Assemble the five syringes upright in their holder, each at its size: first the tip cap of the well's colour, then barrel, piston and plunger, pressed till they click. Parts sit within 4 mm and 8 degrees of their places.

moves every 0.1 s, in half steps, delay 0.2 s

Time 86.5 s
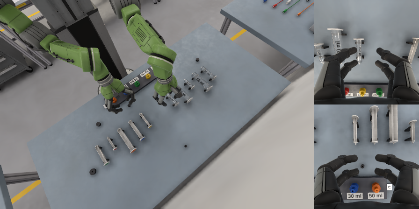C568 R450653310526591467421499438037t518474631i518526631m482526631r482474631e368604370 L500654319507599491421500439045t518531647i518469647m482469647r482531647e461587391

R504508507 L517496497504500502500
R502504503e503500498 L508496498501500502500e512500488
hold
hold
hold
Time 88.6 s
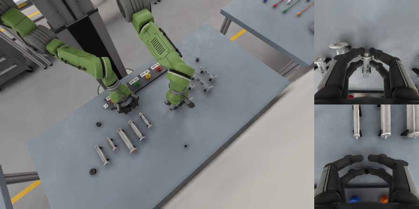C568 R453668312526591466421500438007t518487631i518510631m482513631r482487631e369607370 L510663316500600500421500438007t518512647i518489647m482485648r482516648e471582380

Rt500504500 Lt500495500i500504500
Rt500504500 Lt500498499i500503498m500505498r500494498
Rt500504500 Lt500491495i500514492m500517494r500482493
Rt500500499i500498499m500499499r500501500 Lt500496497i500506496m500508497r500491497
Rt500501498i500496497m500496498r500503499 Lt500498499i500503499m500505499r500494498
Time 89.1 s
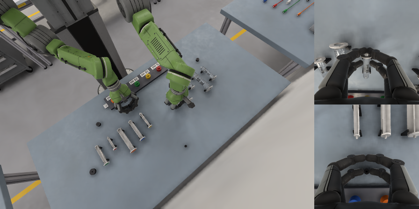C568 R453668312526591466421500438000t518492631i518505631m482513631r482486630e369607370 L510663316500600500421500438000t518507647i518494646m482484646r482515647e471582380

hold
Ri500496498r500503499 Lt500498499
Rm500497499
R499494503 Lm500506498
R500480504501496502500 L499496503
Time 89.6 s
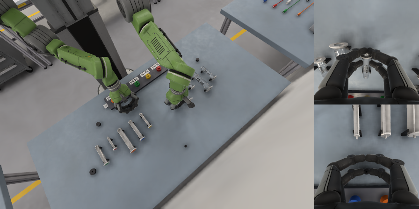C568 R453668312526591466421500438000t518492630i518505630m482512630r482486630e368607370 L510663316500600500421500438000t518507646i518494646m482484647r482514647e471582380

R504466507503492505500 L499494503
R506462510506484510500 L498490501
R508466514510476513500 L497484502497500499500
R508470514511472514500 L493476507492500495500
R508468514512472516500 L486474516489500490500
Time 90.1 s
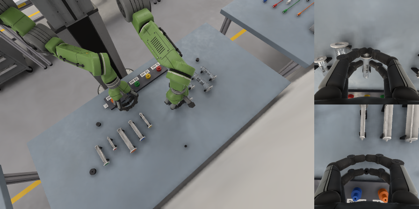C568 R454662314524593472427498431000t518492630i518504631m482512630r482486630e370605369 L510661316500600500421500438000t518507646i518494646m482484647r482514647e471582380

R506468513512474516500 L478476525481500484500
R506468513511474514500 L471478534474500481500
R507470515511474514500 L469482538472500477500
R509474515511474514500t500501499i500497498 L468484536472500477500
R508484514510478513500 L468486536470500478500
